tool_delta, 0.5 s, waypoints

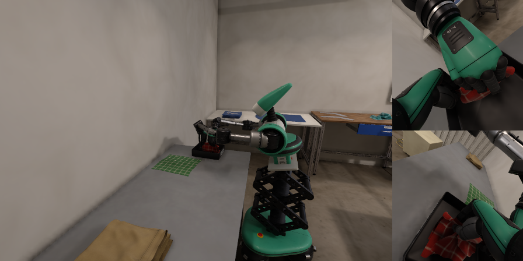R 150 596 1558, -1 100 -4, -40 -4 -92, 0, tips 15 40 123, 16 56 126, 3 55 124, -13 51 123, -27 51 109. L 61 596 1596, -1 100 -2, -35 -2 -94, 0, tips 12 -47 121, 18 -59 126, 4 -52 123, -12 -50 121, -28 -52 110. Base. Camera 681, 0 29 96, 100 1 0

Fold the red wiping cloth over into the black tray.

R502534533500499500499t504529485i504480492m501492496r501498499l500500500 L500534533500500500500t507477488i502522491m501505498 B500500500
